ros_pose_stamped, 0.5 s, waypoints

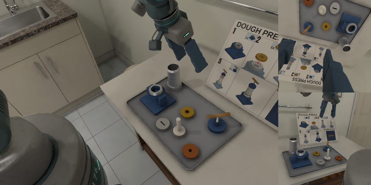R 503 208 315, 28 18 -94, -40 92 6, 72. Camera 354 -275 676, -1 72 -70, 97 -16 -18
pose: {position: {x: 0.5032, y: 0.2078, z: 0.3145}, orientation: {x: -0.195, y: 0.966, z: 0.062, w: 0.159}}
gripper: {position: 0.0720}

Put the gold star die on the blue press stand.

pose: {position: {x: 0.5085, y: 0.2498, z: 0.3165}, orientation: {x: -0.206, y: 0.959, z: 0.073, w: 0.179}}
